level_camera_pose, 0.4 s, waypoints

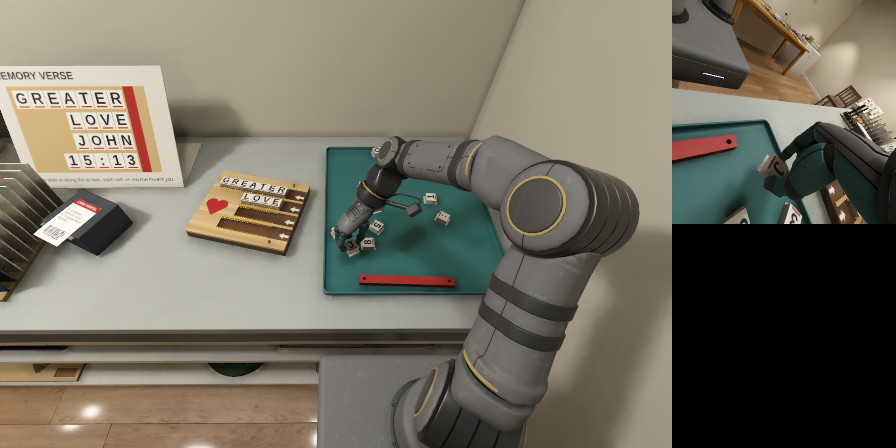R 32 574 381, 1 100 -2, -87 0 -50, 12, tips 13 22 105, 13 55 105, 6 37 59. Base. Head 0 53. Camera 634, 0 79 61, 100 0 0
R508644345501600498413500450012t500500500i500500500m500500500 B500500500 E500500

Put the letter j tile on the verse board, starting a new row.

R483638361499599489400500501000t501513497i502488497m500500496
